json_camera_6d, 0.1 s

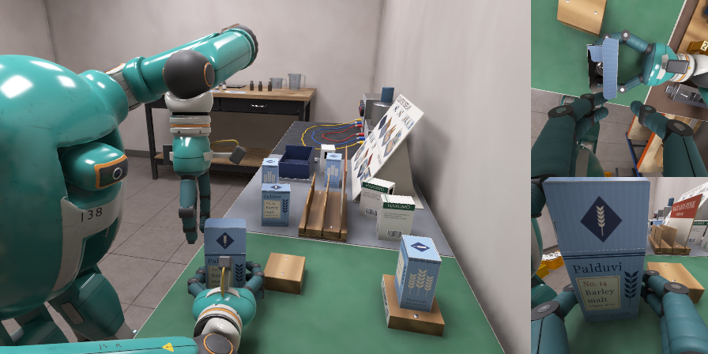R -56 170 607, 3 -17 98, 100 1 -3, 64, tips 0 -55 147, 12 26 150, -12 26 150. L -113 81 552, 0 98 18, 2 18 -98, 30, tips 0 24 146, 12 -23 147, -12 -23 146. Base. Camera 411, 1 -94 -35
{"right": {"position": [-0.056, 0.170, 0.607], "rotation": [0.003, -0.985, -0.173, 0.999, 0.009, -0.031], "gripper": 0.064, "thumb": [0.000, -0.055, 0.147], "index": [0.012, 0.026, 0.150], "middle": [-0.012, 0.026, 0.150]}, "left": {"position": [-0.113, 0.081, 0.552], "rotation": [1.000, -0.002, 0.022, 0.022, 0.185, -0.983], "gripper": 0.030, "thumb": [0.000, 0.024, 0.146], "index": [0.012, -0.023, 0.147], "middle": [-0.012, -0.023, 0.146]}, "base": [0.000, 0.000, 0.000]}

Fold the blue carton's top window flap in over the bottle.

{"right": {"position": [-0.056, 0.170, 0.607], "rotation": [0.004, -0.985, -0.173, 0.999, 0.010, -0.031], "gripper": 0.049, "thumb": [0.000, -0.047, 0.148], "index": [0.012, 0.021, 0.149], "middle": [-0.012, 0.019, 0.148]}, "left": {"position": [-0.120, 0.095, 0.555], "rotation": [1.000, 0.002, 0.022, 0.022, 0.184, -0.983], "gripper": 0.030, "thumb": [0.000, 0.024, 0.146], "index": [0.012, -0.023, 0.147], "middle": [-0.012, -0.023, 0.147]}, "base": [0.000, 0.000, 0.000]}
